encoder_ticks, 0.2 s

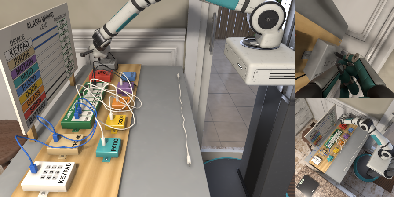R joints 11 64 67 -78 45 153, 789 -323 943, 29 -77 -57, -41 -64 65, 16, tips 0 32 88, 5 -3 143, -6 -9 126, -5 4 143, 18 4 103. Torso joints 734. Base. Camera 459 944 1377, 4 -87 -49, -100 -4 -1
2177,2774,2807,1162,2563,3786,16,0,32,88,5,-3,143,-6,-9,126,-5,4,143,18,4,103,734,0,0,2048

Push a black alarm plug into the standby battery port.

2185,2767,2797,1246,2539,3711,21,0,28,100,-6,3,135,-12,-17,112,5,-6,134,20,6,93,734,0,0,2048
